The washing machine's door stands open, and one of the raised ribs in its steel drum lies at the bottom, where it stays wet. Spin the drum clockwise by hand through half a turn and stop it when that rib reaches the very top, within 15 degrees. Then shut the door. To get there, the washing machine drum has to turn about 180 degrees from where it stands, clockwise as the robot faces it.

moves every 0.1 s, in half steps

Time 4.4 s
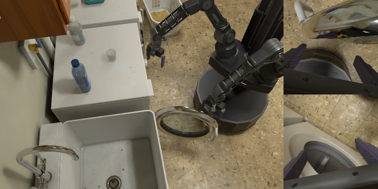C557 R506837535500600500580500440110e576725556 L596860445500600500420500560110e652733469

R502498501 L502498501500500500460
R504498500504496502500 L502490501499500502460
R510496499509490505500 L504480502500502504460
R514494496514482508500 L505468503502504505460
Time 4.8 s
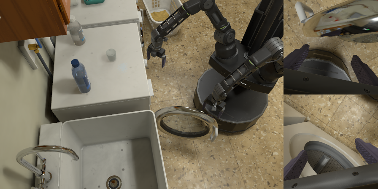C557 R507837535498600504583504445110e577725556 L596857445498600500420499560093e654731469

R516494495520476509500 L505458503501506507460
R516494495522474510500 L506452501500506509460
R515494494521474512500 L507450499501506510460
R513494493523474513500 L507452495501506510460
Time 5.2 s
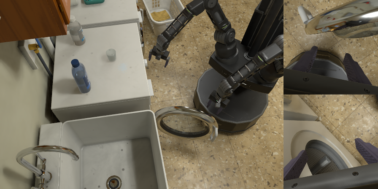C557 R510836534487597519592519464110e580723555 L597847445491600501424493564057e662725469

R511494492524472511500 L507454492500506509460
R510494494522472510500 L508454490500506509460
R508492493522474510500 L509454487501506510460
R508492490523474513500 L510454485501506510465
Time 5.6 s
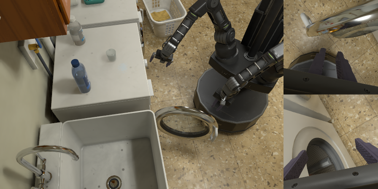C557 R512835532475591531595530488110e582721553 L599837443484599501427487567021e672721468

R508492490523474513500 L511456483501506510500
R505492491522474510500 L511456481500506512500
R503492490522474510500 L511456481500506512500
R502492492522474510500 L512458479500508509500
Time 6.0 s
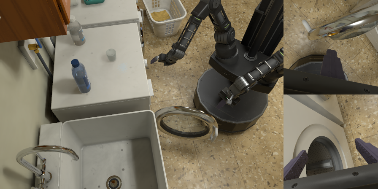C557 R512834530460583539592538513110e582721550 L601828438476597503432481571000e683718467

R501492489521472512500 L511460476500508509500
R500492488523472513500 L512460475500506512500
R500492488523474513500 L512462475500506512500
R500492488522474510500 L513464473501506510500
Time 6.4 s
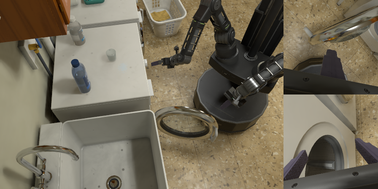C557 R512832527445572543583541538110e582721546 L603819433468595504438476574000e691717466

R498492487522474510500 L512464470501506510500
R496490486521474512500 L512462470500506512500
R495492488521474512500 L512464470499506511500
R493490487524474511500 L513466468500506509500
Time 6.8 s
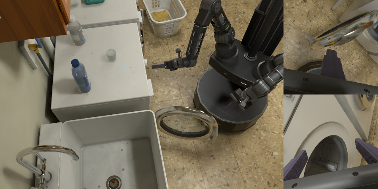C557 R511831524431559541569539561110e582722542 L606812426461592506444471577000e697717465

R494492485524474511500 L513468468501506510500
R494492485521472512500 L513468468500508512500
R493490484521472512500 L514468467500508509500
R493490484521474512500 L512468466500506509500
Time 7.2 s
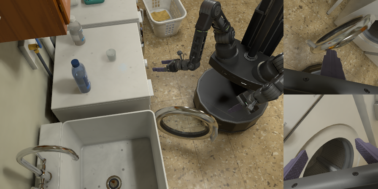C557 R509829521418547534552532579110e581724537 L608805418455589509450466580000e701717464

R491492484522474510500 L512470466501506510500
R491492484522474510500 L514470467501506510500
R492492482521472512500 L515472465499506511500
R491492484521472512500 L513472464499506511500
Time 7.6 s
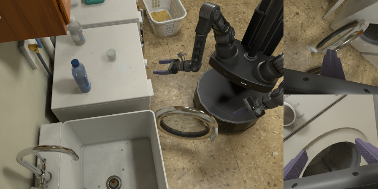C557 R507827517409535523532521593110e580726532 L611798410448585511457463582000e702718463

R489492483523474513500e502510467 L513472464501506510500
R490492481523474513500e509510459 L513472464501506510500
R490492481521474512500e510508462 L513474464500506509500
R491494484518476508500e510508465 L513476468500504509500
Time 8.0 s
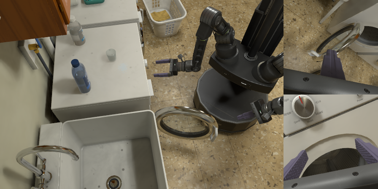C557 R504826513403524510511506599110e581728525 L614793402443581514463460584000e702719460

R493494487517480507500e514508467 L510482474501504507500
R496494491511488506500e511506476 L507488483
R499498497e504504489
L500496500499500502500
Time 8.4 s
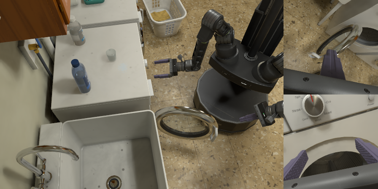C557 R503826511402521504504500600110e583729520 L615791399441579515466458584000e701720458

L501498503
hold
hold
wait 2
R501496503 L501498503
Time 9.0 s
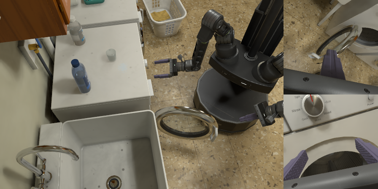C557 R503826511402521504504500600110e583729520 L615791399441579515466458584000e701720458

hold
hold
hold
R501502503 L502500501
R501508503e501510498 L502508501e496510500
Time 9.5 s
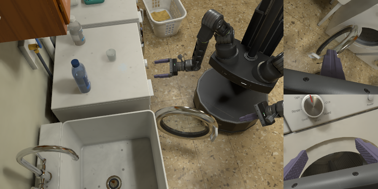C557 R503826511402521504504500600110e583729520 L615791399441579515466458584000e701720458

R500516500e502520501 L499516502e496520500
R500524500e501528503 L499524502e498528499
R502532501e499534502 L502532501e500536500
R502540501e499542497 L502540501e500540500
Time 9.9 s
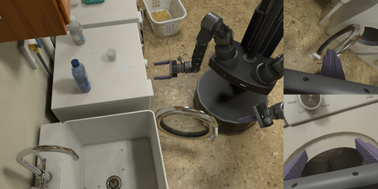C557 R504832511402521504504500600110e583737520 L615798399441579515466458584000e701728458

R500548500e496548491 L502546501e499542497
R499548502e497548489 L502548501e499542497
R501544503e498546495 L502546501e498542499
R502540501500498500500e498542499 L501540503e498542499
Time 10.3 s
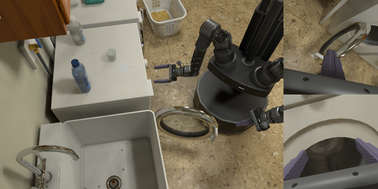C557 R503842511402521504504500600110e582745519 L615807399441579515466458584000e701735458

R502540501e498542499 L501538503e498540499
R500536500e500538500 L502536501e498540499
R500538500e500540500 L500538500e498540499
R502538501e500540500 L500536500e498540499
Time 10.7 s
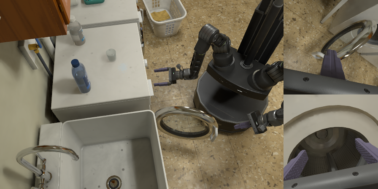C557 R503852511402521503503500600110e582756519 L615817399441579515466458584000e701746458

R502536501e502538501 L502536501e500540500
R500538500e500540500 L501538503e500540500
R499538502e500542500 L501538503e500542500
R501540503e500542500 L500540500e498542499
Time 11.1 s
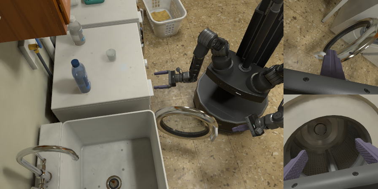C557 R503860511402521503503500600110e582763519 L615825399441579515466458584000e701753458

R502538501e500540500 L502538501e498542499
R500540500e499542497 L501540503e500540500
R500538500e500540500 L501536503e500540500
R502540501e500540500 L500538500e498542499
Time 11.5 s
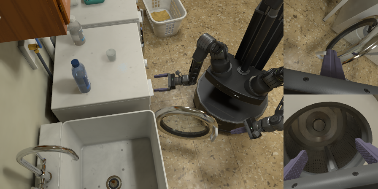C557 R503869511402521503503500600110e582772519 L615834399441579515466458584000e701762458

R502540501e500542500 L500538500e499542497
R500538500e500542500 L502540501e499542497
R500536500e499540502 L502538501e500540500
R502538501e498540499 L502538501e498540499
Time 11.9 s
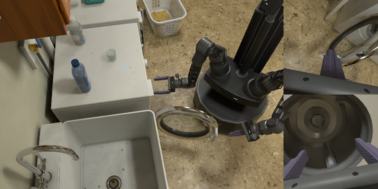C557 R503877511402521503503500600110e582780519 L615843399441579515466458584000e701771458

R501538503e500540500 L500536500e498540499
R499538502e500540500 L499538502e498540499
R500536500e500540500 L501538503e500540500
R502538501e500540500 L502538501e500540500
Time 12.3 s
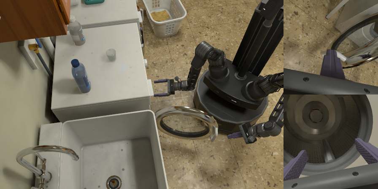C557 R503886511402521503503500600110e582789519 L615851399441579515466458584000e701779458

R502534501e501538503 L502534501e500540500
R500528500e503532511 L500526500e500540500
R500518500e503522511 L500518500e500530500
R500510500e502512505 L502510501e500516500
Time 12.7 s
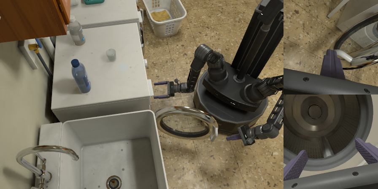C557 R503893511402521503503500600110e583796521 L615858399441579515466458584000e701787458

hold
hold
hold
hold
R476506498499502497460e504506484
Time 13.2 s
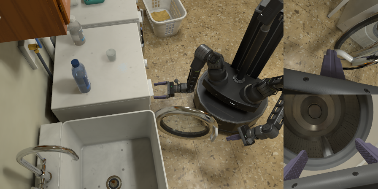C557 R503893511402521503503500600110e583796521 L615858399441579515466458584000e701788458

R450514495499506493460e501512478
R429522493501508489460e488518484
R414530491501508487500e476524489
R407534490500506484461e469528490
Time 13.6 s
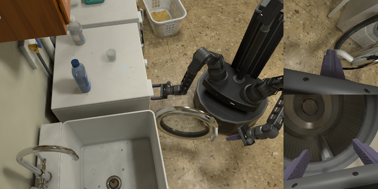C557 R488898509404527508509499600094e581800516 L615858399441579515466458584000e701788458

R409534491498506483500
R410536489498506483500
R411540487498504483500e459540496
R413542488499500481500e456544501
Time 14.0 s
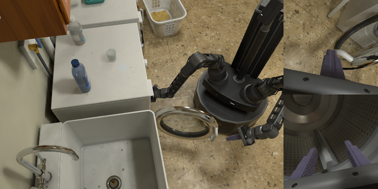C557 R468906507409539513513499599064e573808514 L615858399441579515466458584000e701788458

R413546488497498480500
R416550486495494479500
R421554486496488477500
R425560486496482477500
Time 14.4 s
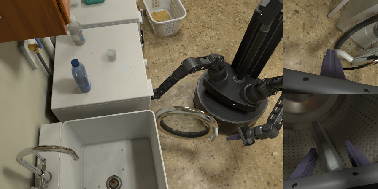C557 R449918504416553508509499600064e563821513 L615858399441579515466458584000e701788458

R430564486496480477475
R445558488498480478500
R461550488499478481500
R474538490499482486500
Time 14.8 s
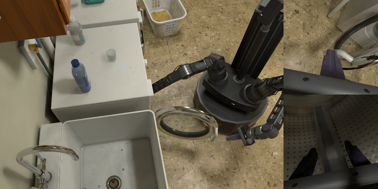C557 R437931501425566496494500600061e556836513 L615858399441579515466458584000e701788458

R482530495499486490500
R489520496499490493500
R493514501500492496500
R498508499
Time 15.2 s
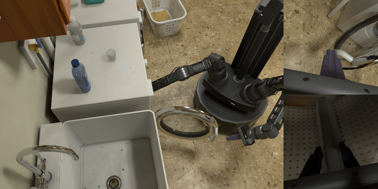C557 R434936500429570490486500599039e553843515 L615858399441579515466458584000e701788458

hold
hold
R502506492495500497500
R504506480488500498500
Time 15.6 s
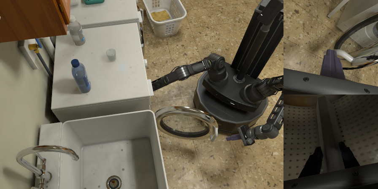C557 R434936500430570489485501599040e553843516 L615858399441579515466458584000e701788458

R506504464480500496500
R508502456475500495500
R509498446469500494500 L500498500
R511494440464500494500
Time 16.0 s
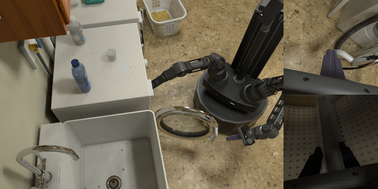C557 R435935491432569476486520597040e549840524 L615858399441579515466458584000e701788458

R512488436463498493500
R514484437463500493500
R514478437463500493500e478520573
R513474439463498493500e484528571
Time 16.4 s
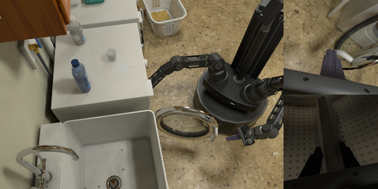C557 R437931478434562458487546588040e545842539 L615858399441579515466458584000e701788458

R514468441463498493500e485532556
R513464443463498493500e492534548
R512458445462498495500e492536539
R512456449462500495500
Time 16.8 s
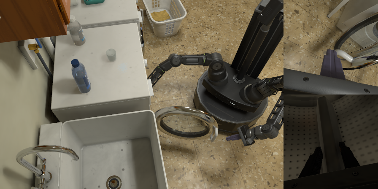C557 R438923467437551441489569571040e542849551 L615858399441579515466458584000e701788458

R513452452463500493500
R511448456463498493500
R512442458462498495500
R511440463462500495500
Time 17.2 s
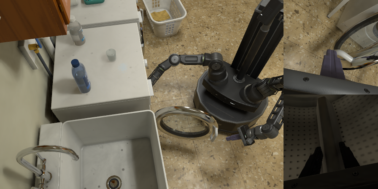C557 R440910457439532428493589546039e542858558 L615858399441579515466458584000e701788458

R510438469464498494500
R508438473464498494500
R508432477463498496500
R508432482462500495500
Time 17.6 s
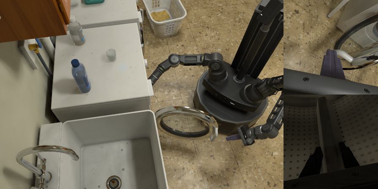C557 R441899453440516422496597523039e542859558 L615858399441579515466458584000e701788458

R507434488463500493500
R507434492464498494500
R504432497463498496500
R502432501463500496500e501518503
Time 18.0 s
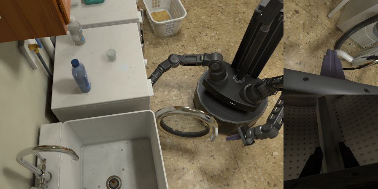C557 R441885451440496420501600495039e542862560 L615858399441579515466458584000e701788458

R501434507463500496500e501520503
R500434512464500494500e502518505
R500434516464500494500
R500436521463500496500
